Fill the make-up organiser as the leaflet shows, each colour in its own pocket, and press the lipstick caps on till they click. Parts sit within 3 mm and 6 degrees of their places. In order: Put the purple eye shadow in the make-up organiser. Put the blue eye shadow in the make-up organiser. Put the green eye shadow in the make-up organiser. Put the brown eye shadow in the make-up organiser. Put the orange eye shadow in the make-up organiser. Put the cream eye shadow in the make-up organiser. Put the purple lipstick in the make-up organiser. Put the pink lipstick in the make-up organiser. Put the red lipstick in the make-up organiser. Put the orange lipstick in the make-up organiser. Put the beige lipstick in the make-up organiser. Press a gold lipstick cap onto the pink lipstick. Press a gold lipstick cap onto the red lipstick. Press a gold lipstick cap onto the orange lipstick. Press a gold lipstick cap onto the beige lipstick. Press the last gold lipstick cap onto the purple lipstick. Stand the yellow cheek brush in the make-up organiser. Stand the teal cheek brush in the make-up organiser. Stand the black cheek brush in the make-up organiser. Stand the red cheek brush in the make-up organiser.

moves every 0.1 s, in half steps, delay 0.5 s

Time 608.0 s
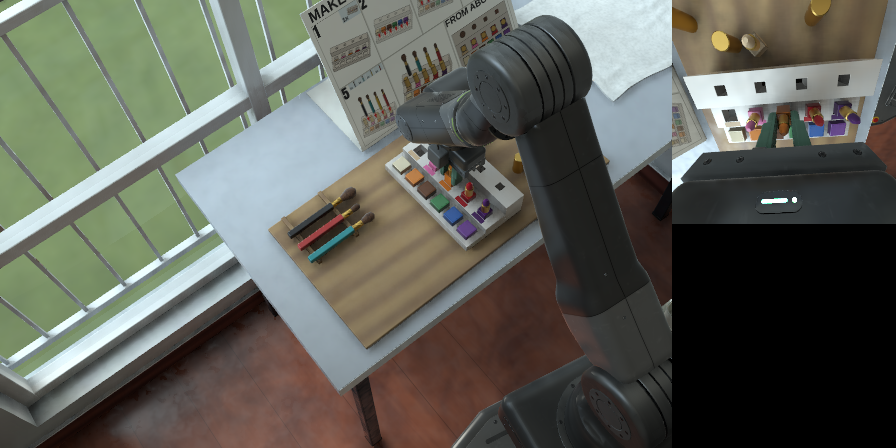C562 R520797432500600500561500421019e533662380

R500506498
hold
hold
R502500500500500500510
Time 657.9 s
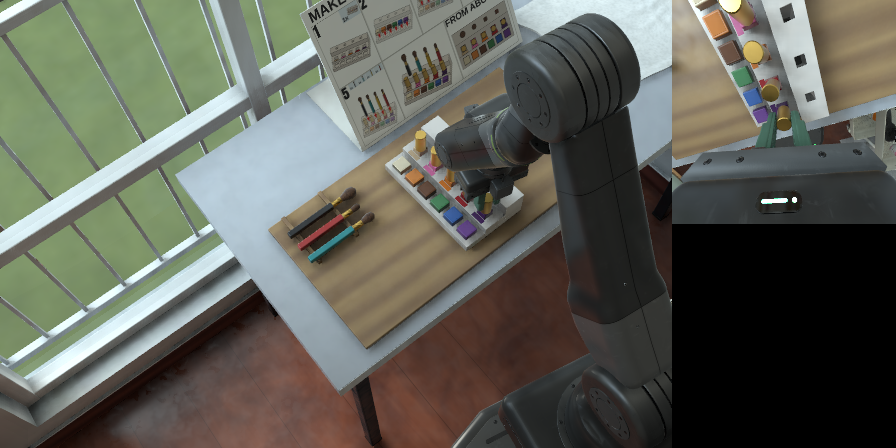C562 R534792414500600500592500538020e540652370

hold
hold
hold
R502498498500500500510
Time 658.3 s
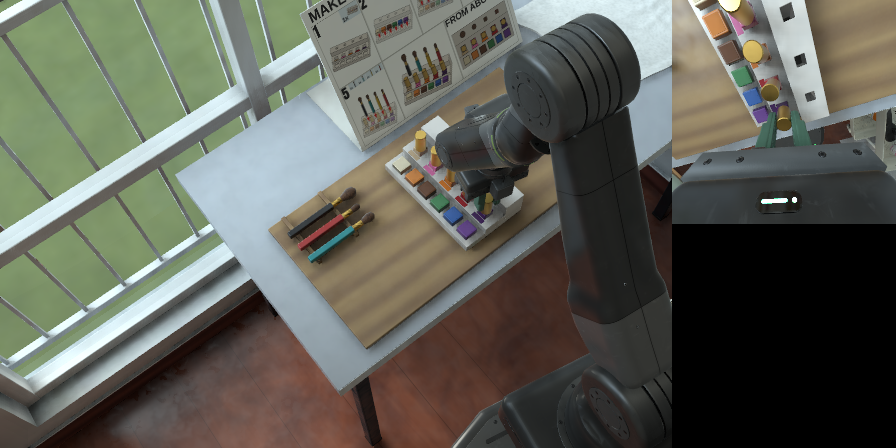C562 R534792414500600500592500538020e541652370

R502498498500500500506
R500498498
hold
hold
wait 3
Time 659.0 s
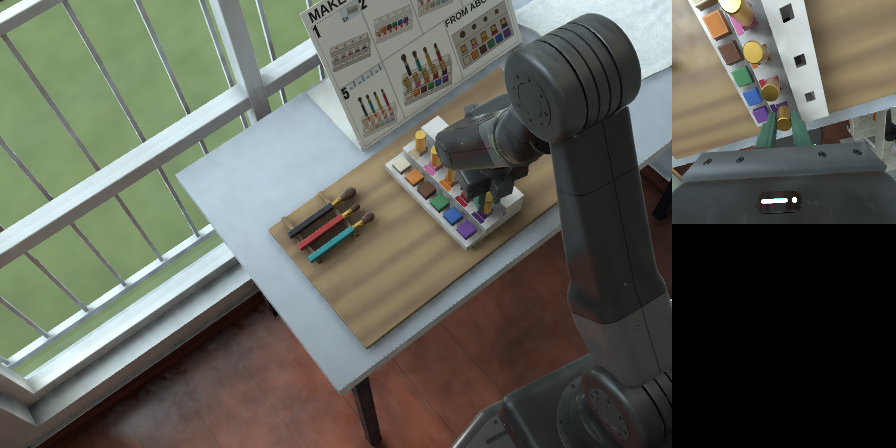C562 R534792414500600500592500538020e541652370

R502480498
R504462503
R518456519506496503500
R533464541511494506496
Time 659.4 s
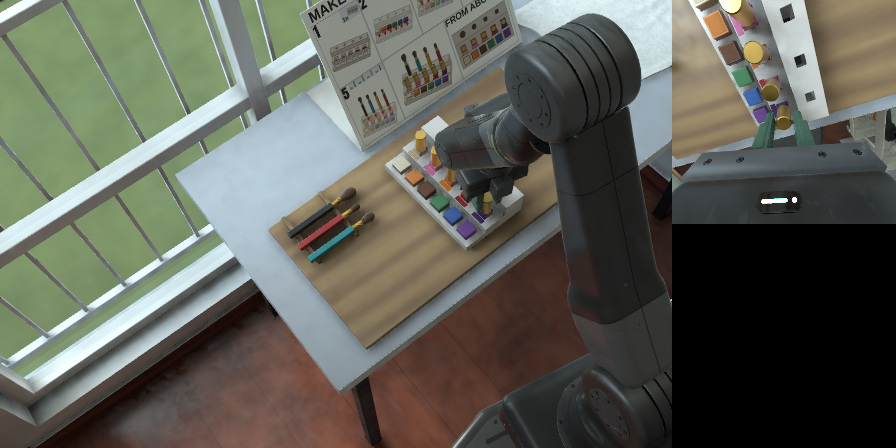C562 R534792414500600500592500538026e541652370

R549482566515492508500
R561502585519490511500
R566514592522488513500
R566516592522486513500
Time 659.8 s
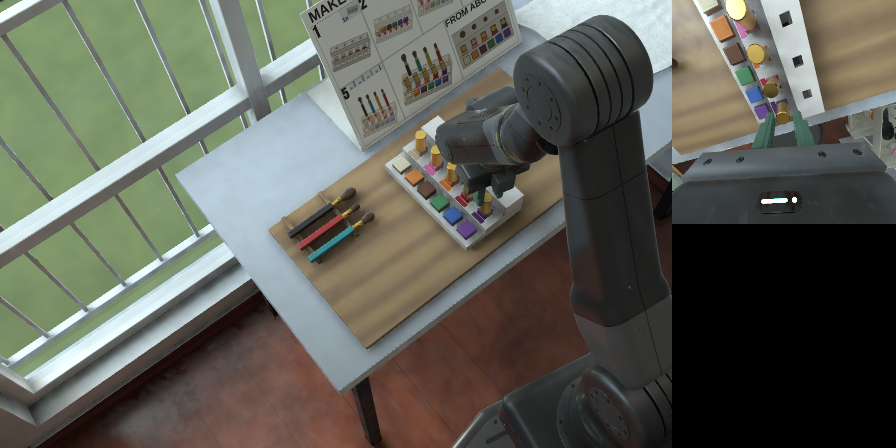C562 R535786416499600502592500539026e544649366

R564518592523486511500
R562520591523488511500
R560524591523490511500
R556528591523490511500
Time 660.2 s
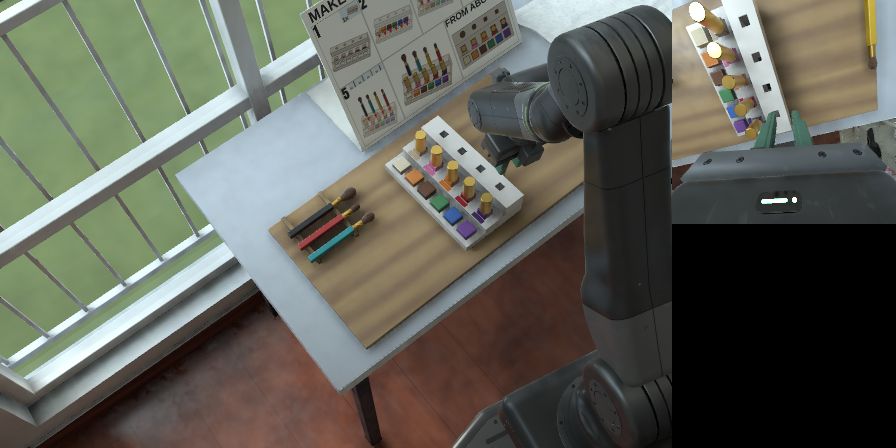C562 R547785433490598514589502546022e553650372

R549532586521488511500
R540536578517490510500
R522536558511494508500
R507534537508496503500
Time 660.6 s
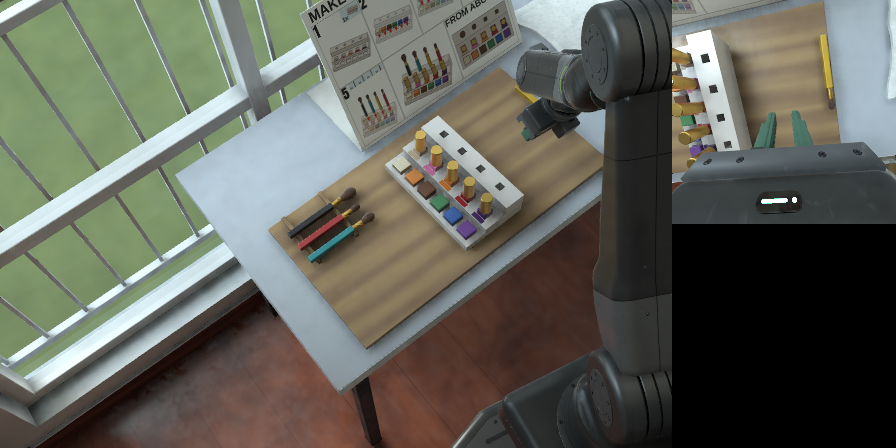C562 R561790453480594528584502554022e563657384

R497524520
R495518509
R495510503
R496504499
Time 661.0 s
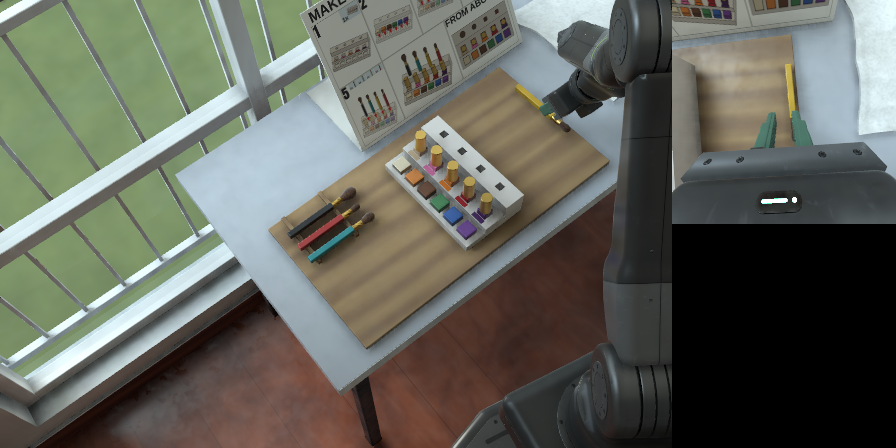C562 R569798469471588537580501560022e572668396

hold
R498498498
hold
hold
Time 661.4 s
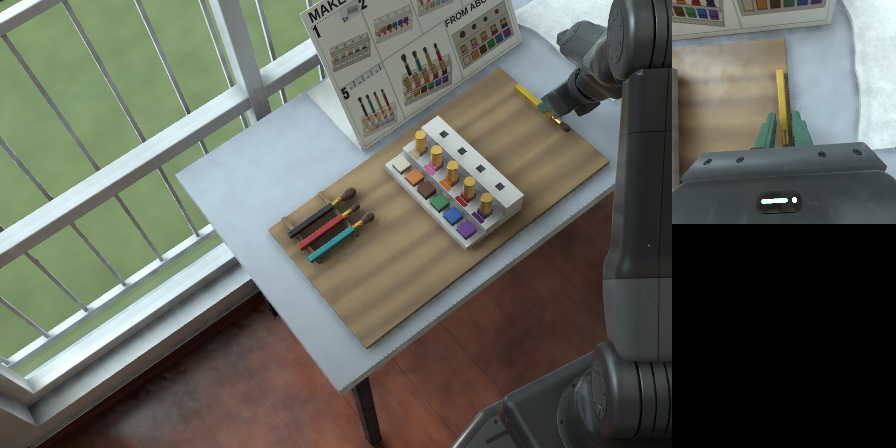C562 R569802473470587538580500561022e573672400

hold
hold
R498498498
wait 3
R494504501
R492512503
R491516505
R493514505502500500500
R495508503
R496504501
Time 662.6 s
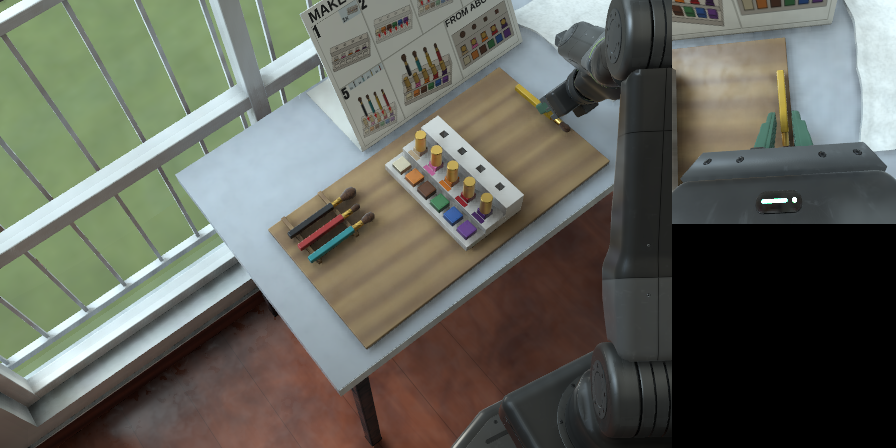C562 R568803473470587539580500561022e572673400

hold
hold
R500498498500500500478
hold
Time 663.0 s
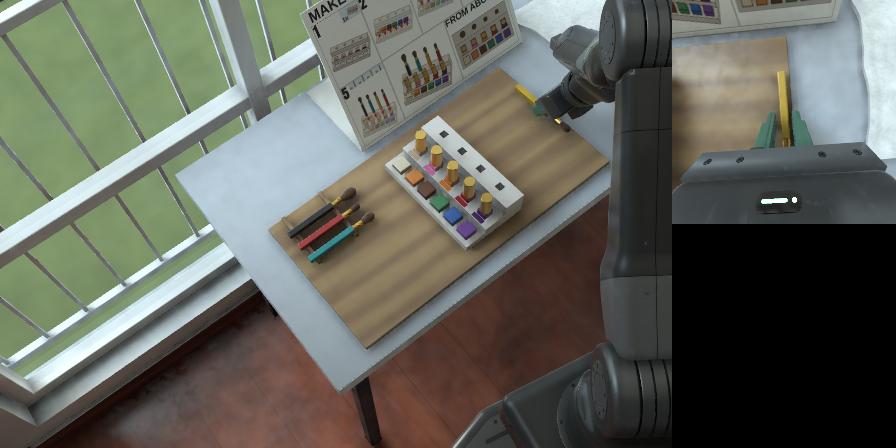C562 R567806474470587539580500561022e572675402

hold
hold
hold
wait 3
R499478496
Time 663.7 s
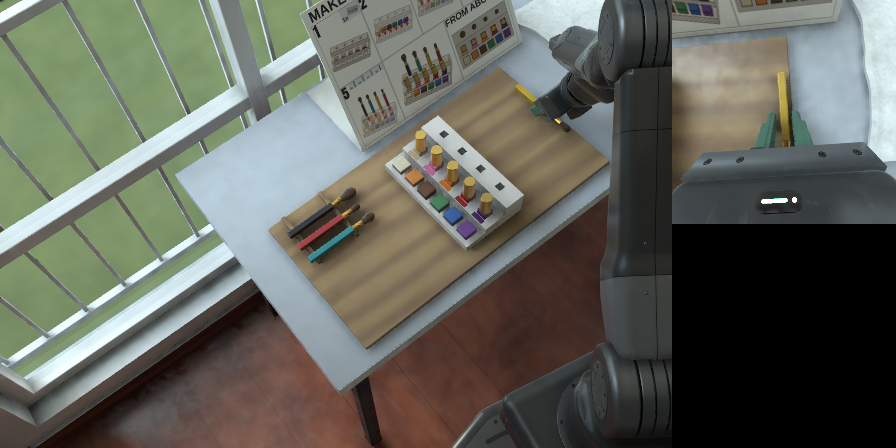C562 R566806475470587539580500561019e571676403

R497456494499498496500
R487434480499488482500
R476426466497476465500
R470432457494468455500
R466446453493464449500
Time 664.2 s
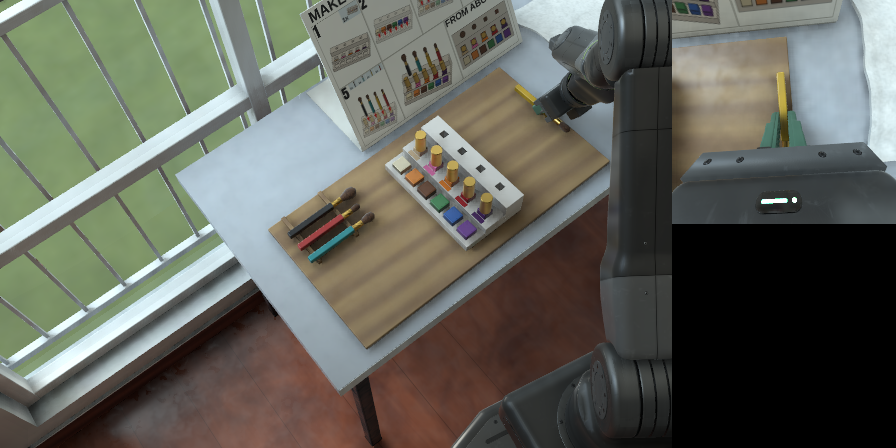C562 R566805475470587539580500561011e571675402

R467460451493462447500
R465466451493462447500
R466470453493462447500
R466474453493462447500
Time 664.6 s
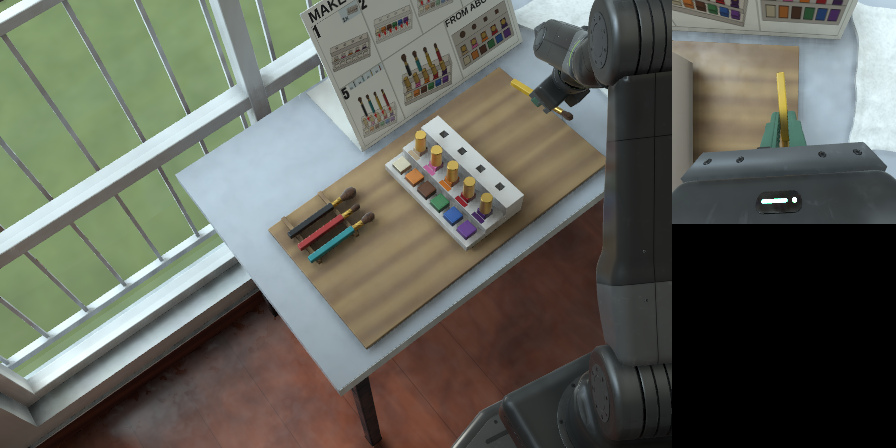C562 R562791469484593533568486572011e563664392

R468476455495462447500
R466476455495462447500
R466478455493462447500
R466480457493462447500
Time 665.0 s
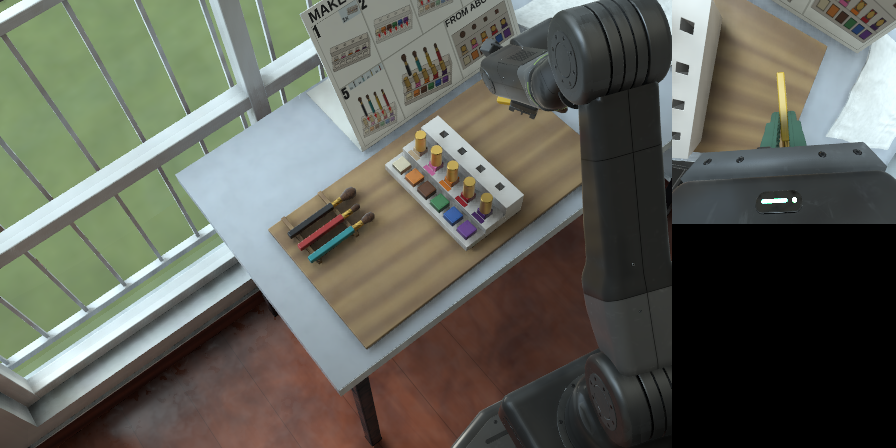C562 R555784459513595527536470588011e550658383

R466484457493462449500
R465484459493462449500
R463484459493462447500
R463486459493462449500
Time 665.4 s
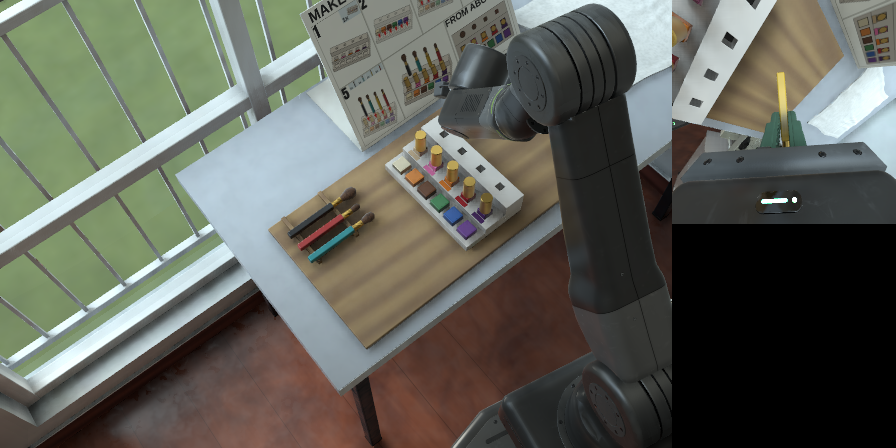C562 R548779449541586531497468595011e539657377

R465490463493466453500
R470494468496472459500
R482506481497482475500
R497514494
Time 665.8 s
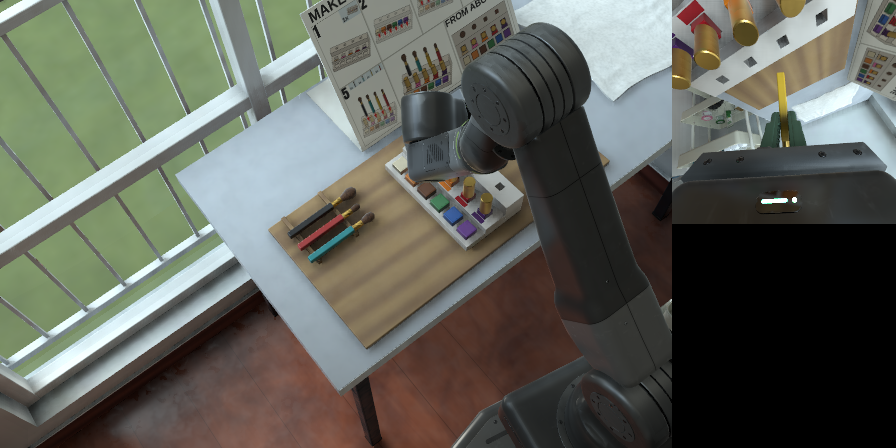C562 R540775440561567542460481590011e528659373

R504512499
R502506498
hold
hold
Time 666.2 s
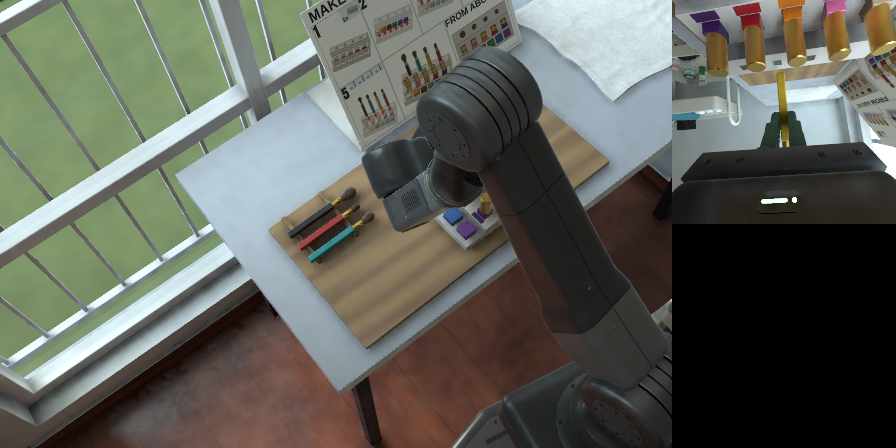C562 R533774434568550553439499579011e518664370

hold
hold
hold
R504500501
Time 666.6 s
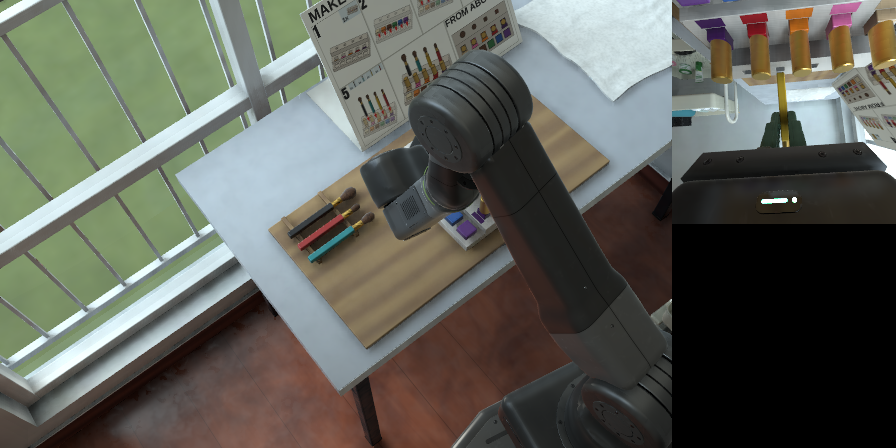C562 R533776434568550553439500579011e517665371

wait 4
R500502498500502498500
R500506498
R500508500
R502508498
R502510498
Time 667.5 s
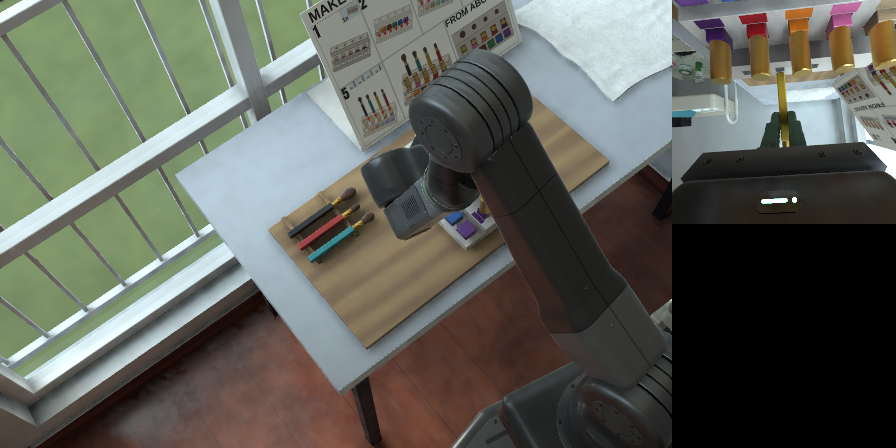C562 R534777434568550553439500579011e517665372

R502510498
R502512500
R502510500
R502510498
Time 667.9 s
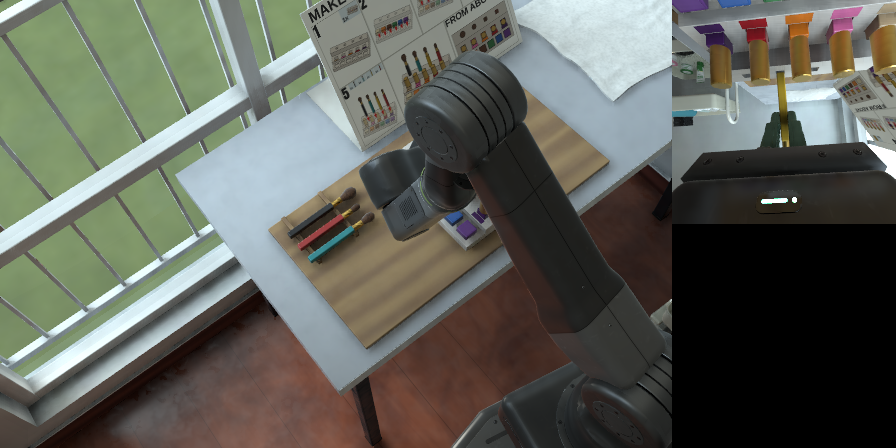C562 R534778434569549552440500580011e516667373

R502510498
R502508498
R502508498
R502508498
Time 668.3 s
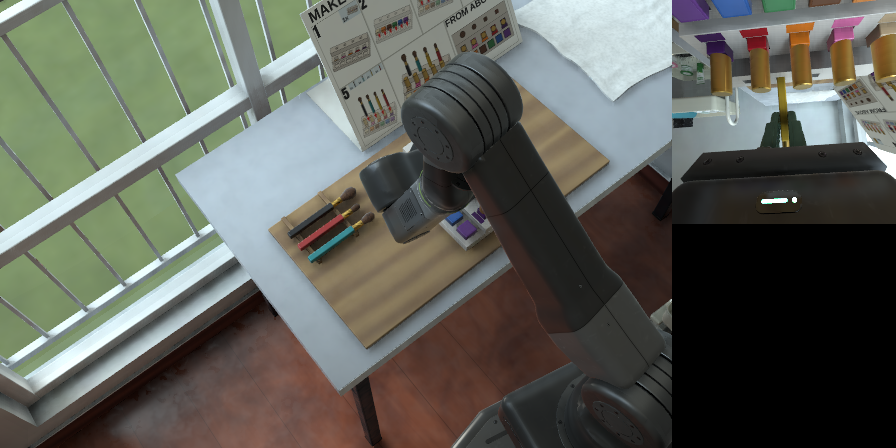C562 R533781434569550552439500580011e515669374

R502510500
R502510500
R502510500
R502508498
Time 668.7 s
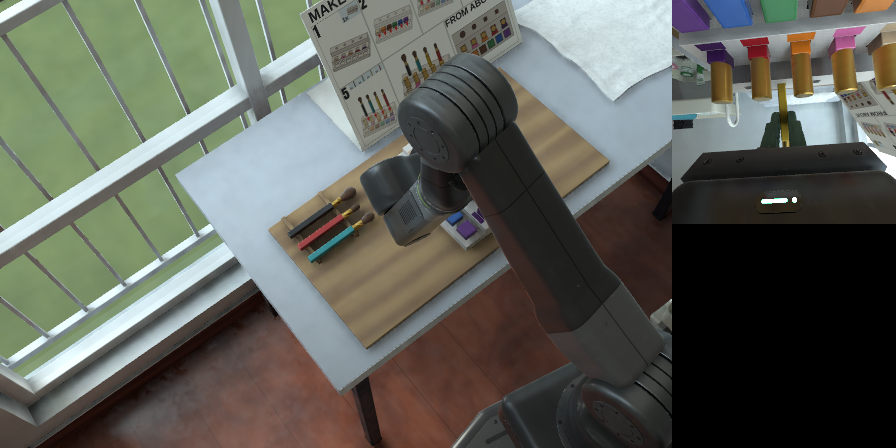C562 R534783434569550552440500580011e514670375

R502508498
R502510498
R502510500
R502510500
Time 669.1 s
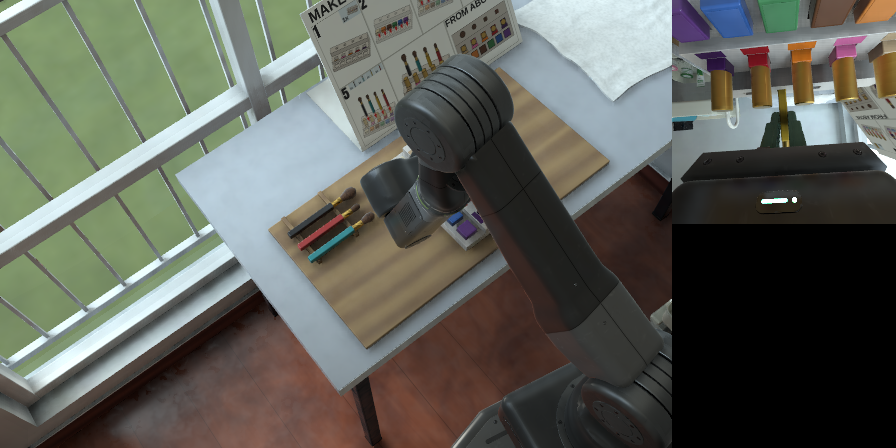C562 R534785434569550552440500580011e513672376

hold
R502502498
R502500498
hold
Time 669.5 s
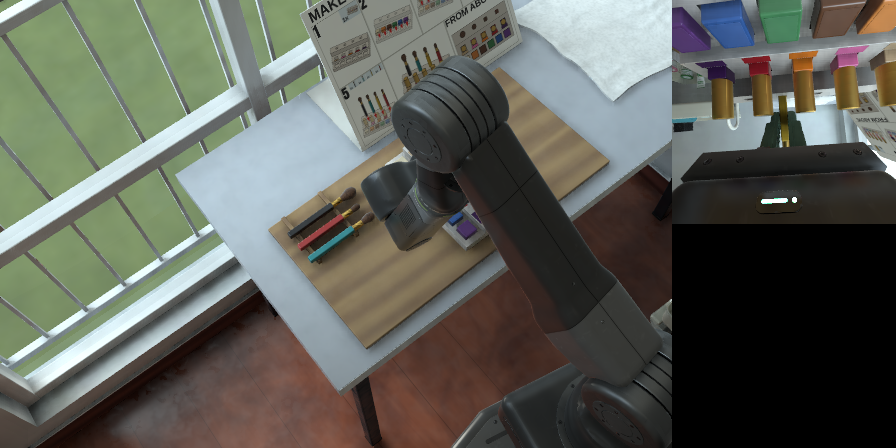C562 R534787434569550552439500580011e512674377

hold
R502500500500500500510
R502500500500500500506
hold
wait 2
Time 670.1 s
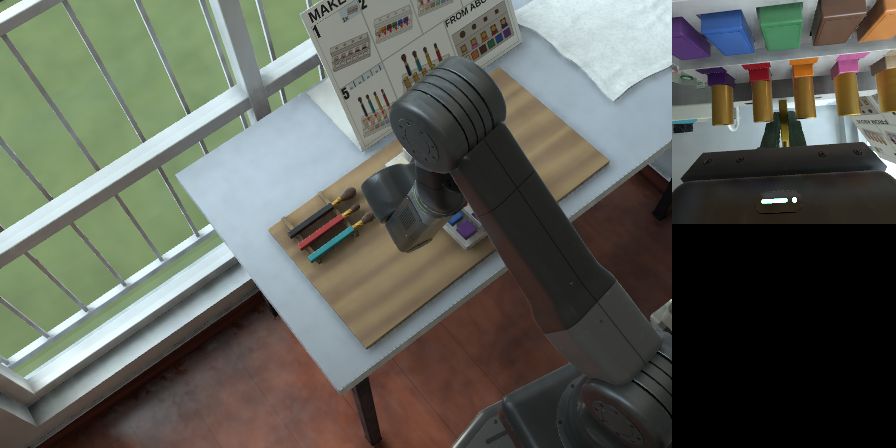C562 R534788434569550552439500580011e512674377

hold
R500498498
hold
hold
